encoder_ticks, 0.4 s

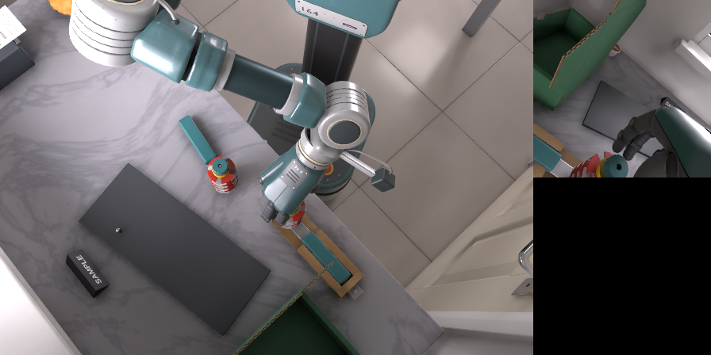R joints 118 8 -105 115 -98 91 -52, 434 84 140, -1 1 -100, 92 -39 -1, 34, tips 15 22 124, 24 71 125, 6 71 125, -10 40 58, -22 41 53. Torso joints 636. Camera 609 119 981, -23 -11 -97, -40 92 -1
3389,2139,856,3356,930,3082,1451,34,15,22,124,24,71,125,6,71,125,-10,40,58,-22,41,53,636

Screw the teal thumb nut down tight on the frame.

3344,2337,868,3457,795,2769,894,34,15,22,124,24,71,126,7,72,125,-10,40,63,-21,39,60,635
